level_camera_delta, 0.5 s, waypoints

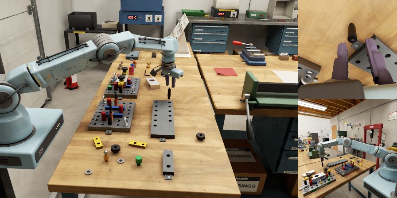R 109 525 1215, 6 100 6, 74 -1 -67, 25. Base. Camera 600, 1 45 89, 100 -2 0

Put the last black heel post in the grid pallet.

R499541502502500500500 B500500500
